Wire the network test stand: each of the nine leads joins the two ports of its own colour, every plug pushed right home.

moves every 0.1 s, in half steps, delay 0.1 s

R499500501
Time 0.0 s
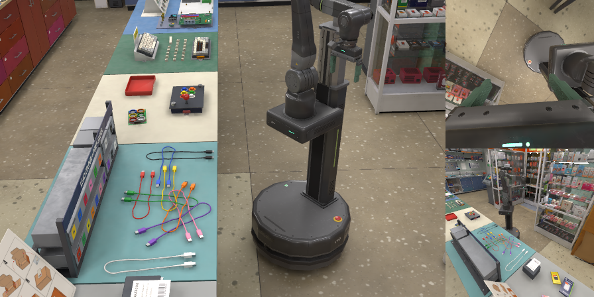C533 R616714702500600500437500578110e580643787

B502500501
B507500505
B514501511
B522502516
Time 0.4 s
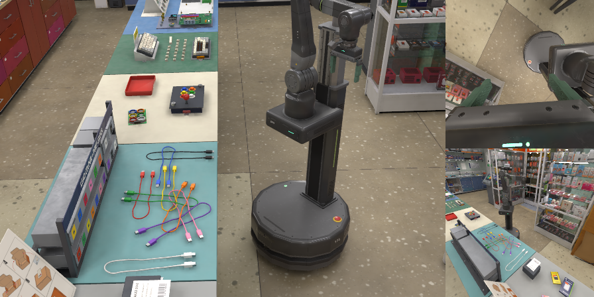C533 R615714701500600500436500577110e578643785

B529503521
B535503526
B541504530
B547505534
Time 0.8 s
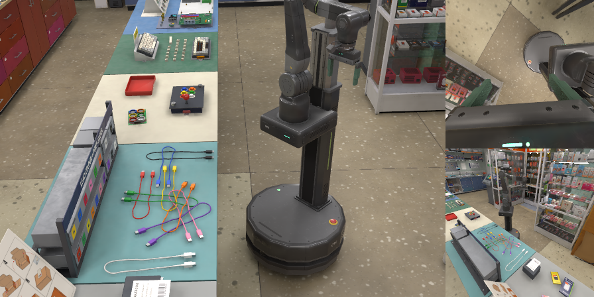C533 R611715693500600500431500572110e568643773

B553505539
R497500497 B557506543
B562507546
B565507548
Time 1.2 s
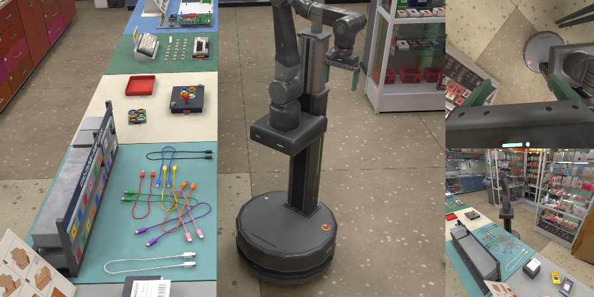C533 R606714678500600500422500563110e554643752

B568507551
B570508552
B573509554
B574509554
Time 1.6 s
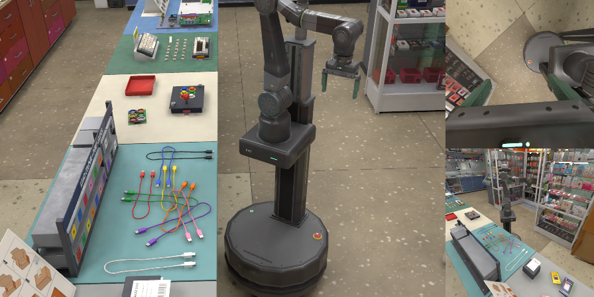C533 R603714659500600500414500550110e539643724

B574509555
B573508554
B572508553
B570508552
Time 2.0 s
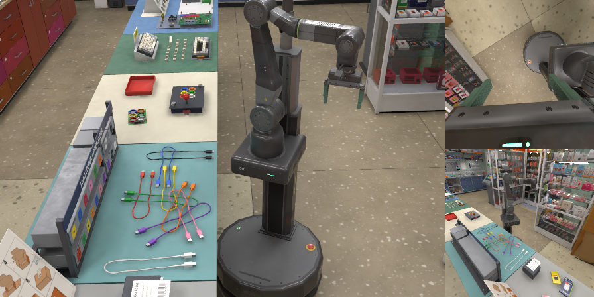C533 R602715638500600500407500536110e529643693

B567508550
B564507548
B560507545
B556506542
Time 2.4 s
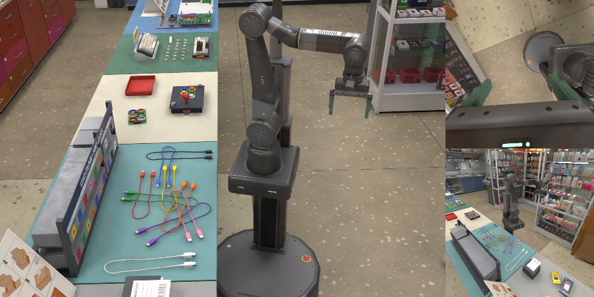C533 R604715620500600500402500522110e524643664

B551505538
B546504534
B540504529
B533503524
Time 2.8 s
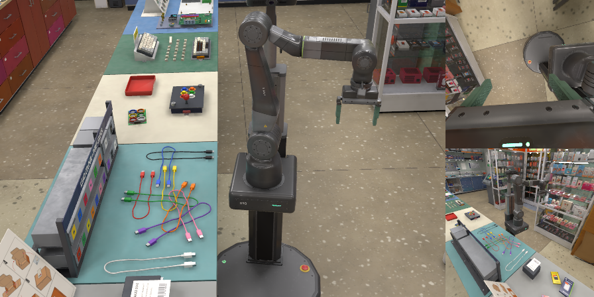C533 R608715607500600500401500512110e523643642

B527502520
B520502515
B513501509
hold
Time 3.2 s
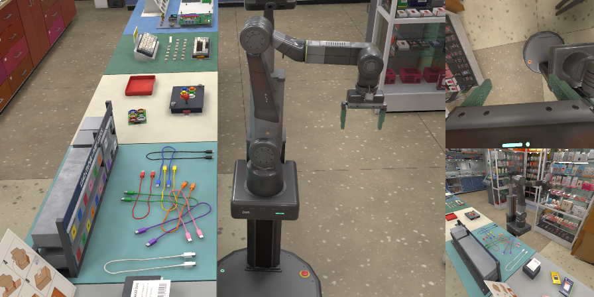C533 R610715601500600500400500507110e524643633

hold
hold
hold
hold
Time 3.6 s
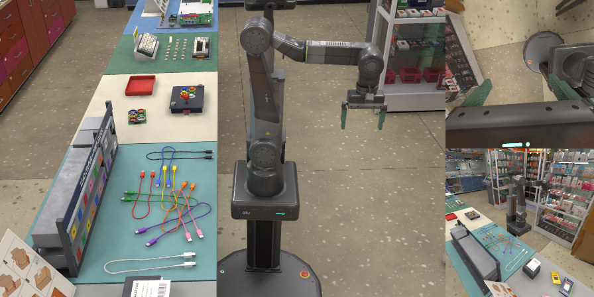C533 R610715602500600500400500507110e524643633

E499500
E487502
E462505
E429509
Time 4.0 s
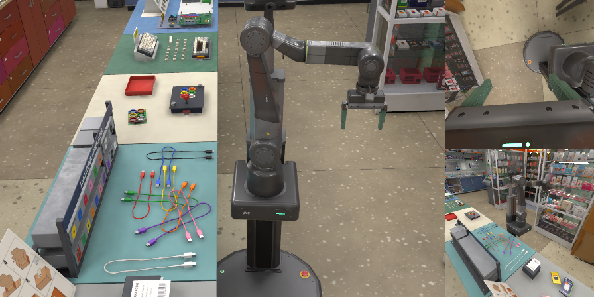C533 R610715602500600500400500507110e524643633

E396513
E370517
E353519
E347520
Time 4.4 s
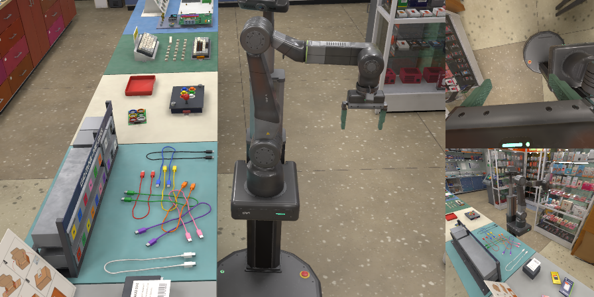C533 R610715602500600500400500507110e524643633

E352519
E368517
E394514
E428509
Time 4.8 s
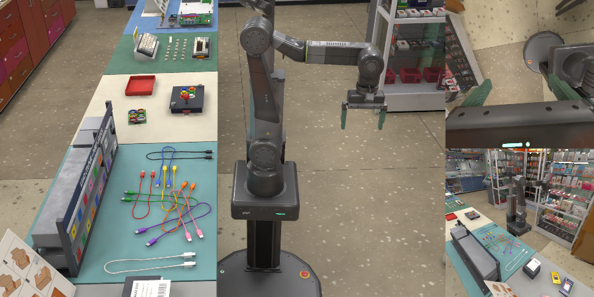C533 R610715602500600500400500507110e524643633

hold
hold
hold
hold
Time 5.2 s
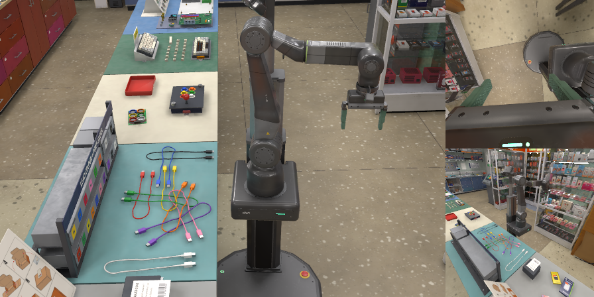C533 R610715602500600500400500507110e524643633

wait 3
R498502499
R498510499e500510500
R498522499e500524500
R498534499e500538500
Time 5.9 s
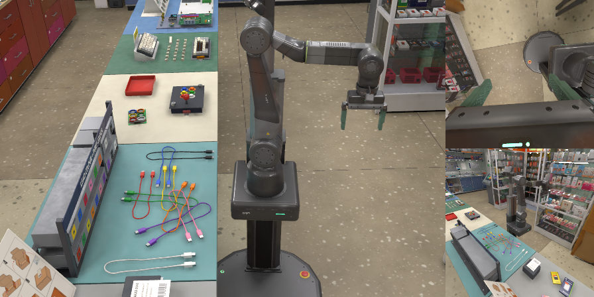C533 R610716602500600500400500507110e524645633

R498544499e500542500
R498552499e503542499
R501548498e503540499
R501542498e502540501
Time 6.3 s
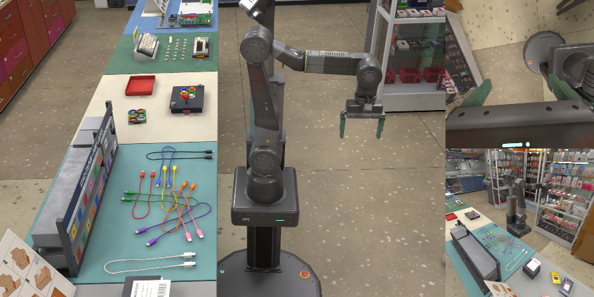C533 R609726602500600500400500507110e524654633

R498540499e500540500
R498538499e500540500
R498540499e500540500
R498538499e500540500
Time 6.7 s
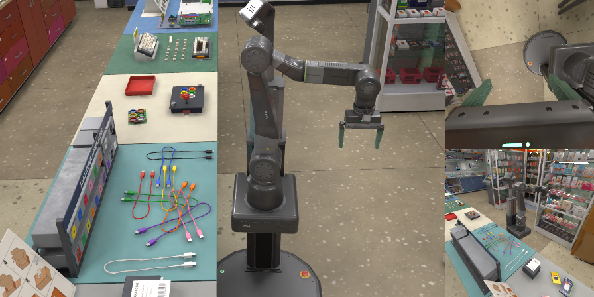C533 R610735602500600500400500507110e524662633

R498536499e500540500
R500538500e500540500
R500542500e500542500
R498540499e500542500
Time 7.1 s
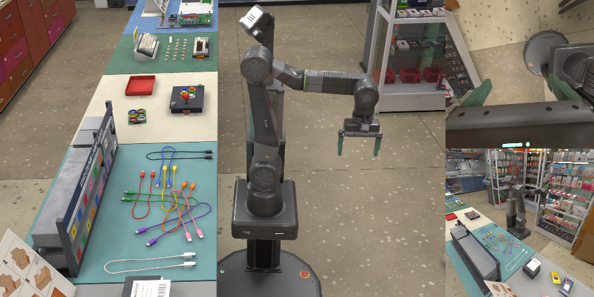C533 R610743602500600500400500507110e524671633

R498540499e500542500
R498540499e500542500
R498540499e500542500
R499540497e500542500
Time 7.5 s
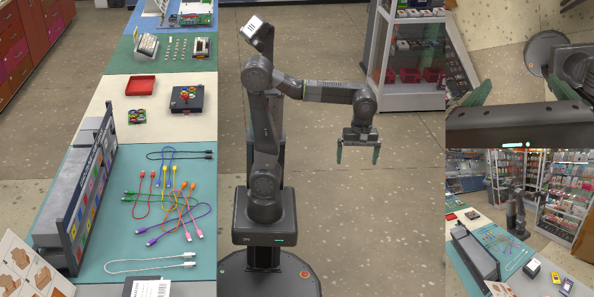C533 R610752602500600500400500507110e524680633

R501536498e500542500
R500526500e498540499
R498512499e498524499
hold
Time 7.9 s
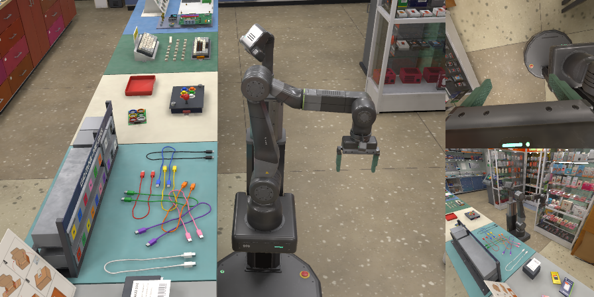C533 R610759602500600500400500507110e523688633

hold
hold
hold
R499502497500500500460
R493502481500500500460
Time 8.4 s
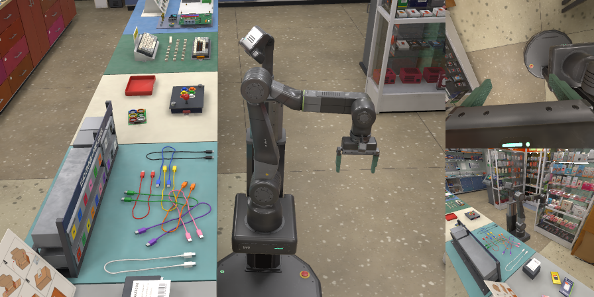C533 R610759601500600500400500507110e524687633

R488502458500498500460
R481506429
R476510406498496499460
R470514396498496499460
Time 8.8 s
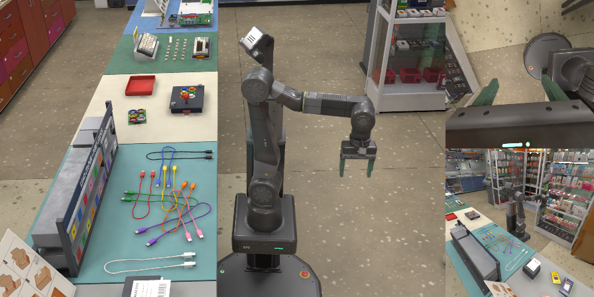C533 R607760591500600500400500506070e527687633

R465514392498496499460
R456514394497496501472
R449514397497496501500
R439514401497494501500
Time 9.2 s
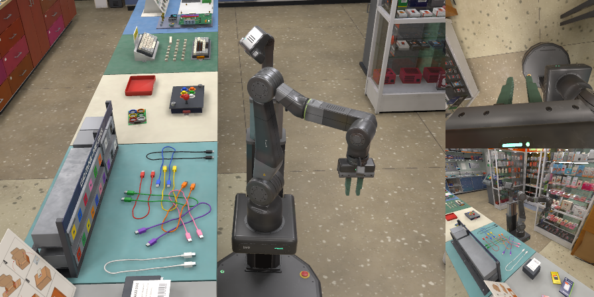C533 R599763568500600500400500503023e534687631

R434512405
R428512410498496499500
R422512414498496499500
R414512422497496501500
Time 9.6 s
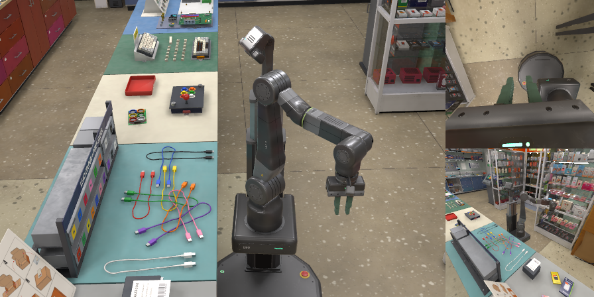C533 R585766549501600499400501500023e538687626

R410512427497494501500
R406512434
R402512439497496501500
R398512446497496501500
